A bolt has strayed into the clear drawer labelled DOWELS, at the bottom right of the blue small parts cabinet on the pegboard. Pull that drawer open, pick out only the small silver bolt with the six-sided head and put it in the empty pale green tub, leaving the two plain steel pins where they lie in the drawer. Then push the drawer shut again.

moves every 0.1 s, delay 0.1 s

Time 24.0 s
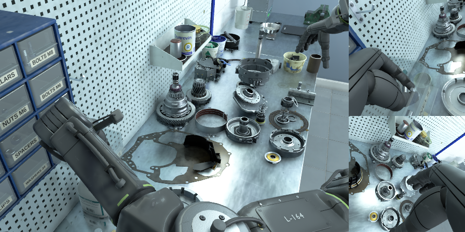C535 R584589443500600500463500593080t513490603i518589604m503590605r489590602l476588586e669539416 L459615383535593515540500408000t513469605i514454606m506463562r492466556l482467550e505585304

Lt500496499i501505498m500500499r500500499l500500499
Li501504498m500500497r500500498l501500498
Lt500491498i501504499r500500497
Lt500492498m500500497l501500498
hold
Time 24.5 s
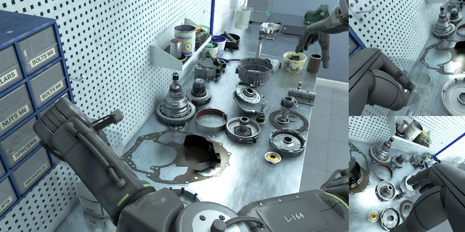C535 R584589443500600500463500593080t513490603i518589604m503590605r489590602l476588586e669539416 L459615383535593515540500408000t512470605i514456606m506463559r492466553l483467548e505585304

hold
Lm500500499r500499498l500499499
hold
L502498499
L501495499
L501491500
L500484500500499501500
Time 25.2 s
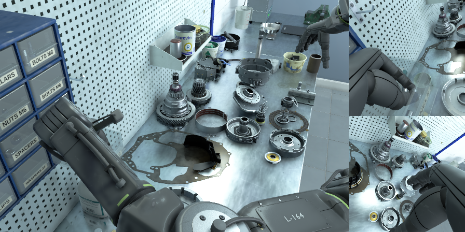C535 R584589443500600500463500593080t513490603i518589604m503590605r489590602l476588586e669539416 L459614383535593515540500408000t512469605i514456606m506463557r492466551l482466547e505585304

L500477501499498502500
L499469501498497504500
L501464502496494506500t502493498
L504462503495492509500e508473504
L507466504494491510500e512469501
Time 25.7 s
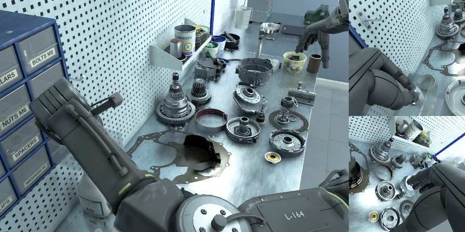C535 R584589443500600500463500593080t513490603i518589604m503590605r489590602l476588586e669539416 L458604384530594513544499410000t512469605i514456606m506463557r492466551l482466547e505581306

L508473504495492510500
L508482503496494507500
L505490502
hold
hold
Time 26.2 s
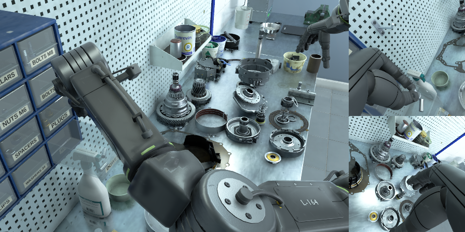C535 R584589443500600500463500593080t513490603i518589604m503590605r489590602l476588586e669539416 L460596385519598510552498415000t513469605i514456606m506463557r492466551l482466547e509573306

hold
hold
L507499505500498501500
L512499513501496503500
L521499528501492505500
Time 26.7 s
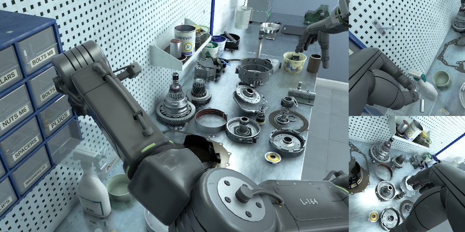C535 R584589443500600500463500593080t513490603i518589604m503590605r489590602l476588586e669539416 L460596386518598510553499415000t513469605i514456606m506463557r492466551l482466547e509572306

L528500542501488508500
L532503554501483510500
L533507562502481512500e523446536
L529514567503479513500e524445552
L522522568503479514500e519455565
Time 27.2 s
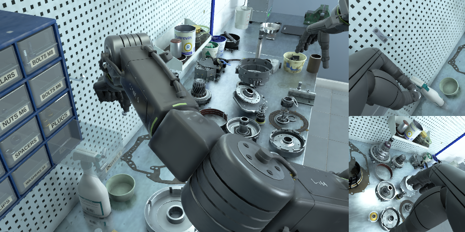C535 R584589443500600500463500593080t513490603i518589604m503590605r489590602l476588586e669539416 L469597404504599513569506428000t513469605i514455606m506463557r492466551l482466547e516556315

L511531567503479514500e507475572
L500539563503479514500e495496575
L487545558504481513500e483516571
L478549552504484511500e476532565
L470551545504487509500e472544557
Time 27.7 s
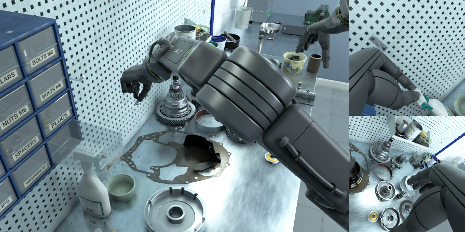C535 R584589444500600500463500593080t513490603i518589604m503590605r489590602l476588586e669539416 L470611429482598513584522450000t513469605i514455606m506463557r492466551l482466547e515554343

L465552538503489507500e472553550
L461552531502492506500e477553545
L460550526502494504500e485548543
L463545520501496503500e493540539
L468538516
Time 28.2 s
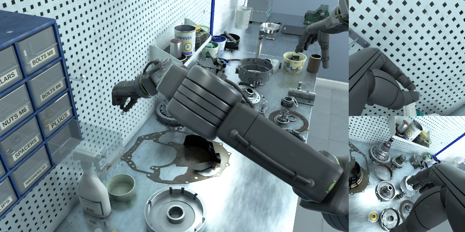C535 R584589443500600500463500593080t513490603i518589604m503590605r489590602l476588586e669539416 L455631444474596512587529461000t513469605i514455606m506463557r492466551l482466547e507572361

L476527511501499502500
L484518507
L491509502
hold
L499500499
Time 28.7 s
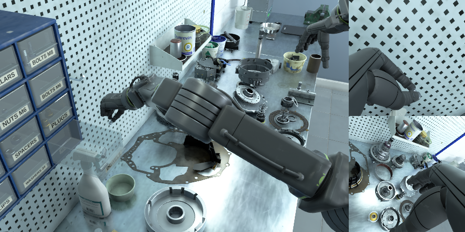C535 R584589443500600500463500593080t513490603i518589604m503590605r489590602l476588586e669539416 L447641448472595512587531462000t513469605i514455606m506463557r492466551l482466547e506579368

hold
hold
hold
R502501499 L502500499
R502504499e499505502 L502503499e500506502
R502509499e499511502 L502508499e500511502
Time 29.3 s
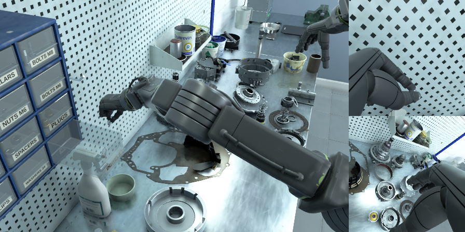C535 R584589443500600500463500593080t513490603i518589604m503590605r489590602l476588586e669539416 L446642448472595512587531462000t513469605i514455606m506463557r492466551l482466547e506579368

R502515499e499518502 L502515499e500518502
R502521499e499523501 L502521499e501524502
R502527499e499527501 L502527499e501529503
R502533499e499530502 L502532499e500532503
R502533499e498530502 L502532499e500533503
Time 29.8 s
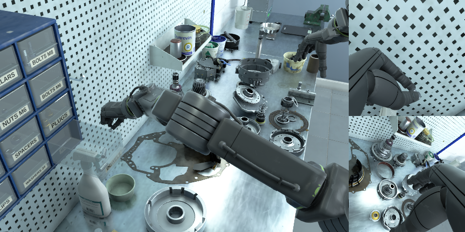C535 R584598443500600500463500593080t513490603i518589604m503590605r489590602l476588586e669548416 L446651448472595512587531462000t513469605i514455606m506463557r492466551l482466547e506588368

R502531499e498530502 L502530499e500532503
R502530500e498530502 L501530499e500531503
R502528500e499529502 L501527499e501530503
R502528499e499529502 L502527499e501530503
R502527499e499529501 L502526499e501529502
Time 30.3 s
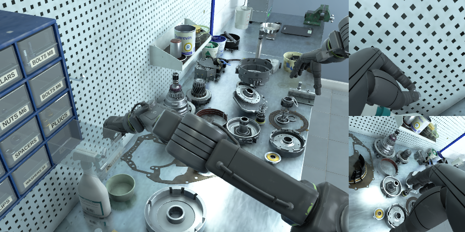C535 R584610443500600500463500593080t513490603i518589604m503590605r489590602l476588586e669559417 L446663448472595512587531463000t513469605i514455606m506463557r492466551l482466547e506600368

R502528499e498529501 L502527499e500530502
R501527499e498529501 L502526499e500530502
R501527499e498529501 L502527499e500530502
R501528499e498529501 L502528499e501530502
R502528499e499529501 L501527499e501530502
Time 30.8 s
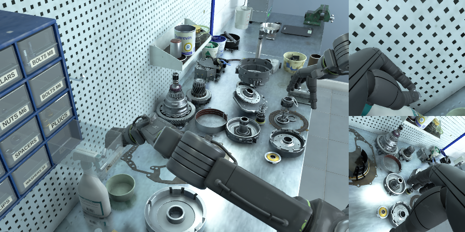C535 R584622443500600500463500593080t513490603i518589604m503590605r489590602l476588586e669571417 L446674448472595512587531463000t513469605i514455606m506463557r492466551l482466547e506611368

R502528500e499529501 L501527499e501530502
R502527500e499529501 L501526499e500530502
R502527500e499529501 L502526499e500530502
R502528499e499529501 L502527499e500530502
R502527499e499529501 L502526499e501529502
